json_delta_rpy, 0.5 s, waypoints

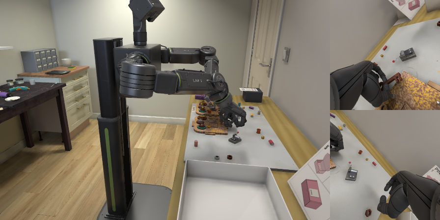R 483 -276 948, 0 1 -100, 98 17 1, 5, tips 14 26 90, 15 52 91, 6 36 62, -9 34 56, -19 34 49. L 486 -46 868, 0 0 -100, -96 28 0, 0, tips 15 -31 90, 17 -46 91, 5 -38 52, -8 -35 47, -18 -36 43. Base. Camera 348 -1101 1314, -15 93 -35, 99 16 0

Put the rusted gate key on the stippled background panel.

{"right": {"position": {"x": 0.0, "y": 0.2, "z": -0.1}, "grip": 0.06, "thumb": {"thumb_x": -0.1, "thumb_y": 0.2, "thumb_z": 0.0}, "index": {"index_x": -0.1, "index_y": -0.1, "index_z": -0.1}, "middle": {"middle_x": 0.0, "middle_y": 0.5, "middle_z": -0.1}, "ring": {"ring_x": -0.1, "ring_y": -0.1, "ring_z": -0.8}, "little": {"little_x": 0.7, "little_y": -0.2, "little_z": -0.7}}, "left": {"position": {"x": -19.2, "y": -4.1, "z": -11.5}, "rotation": {"roll": 0.1, "pitch": 0.1, "yaw": 16.1}, "thumb": {"thumb_x": 1.8, "thumb_y": -11.0, "thumb_z": -6.0}, "index": {"index_x": 0.8, "index_y": 10.4, "index_z": -6.6}, "middle": {"middle_x": 0.0, "middle_y": 0.0, "middle_z": -0.1}, "ring": {"ring_x": -1.0, "ring_y": -1.0, "ring_z": -1.0}, "little": {"little_x": 0.2, "little_y": 0.0, "little_z": 0.0}}}
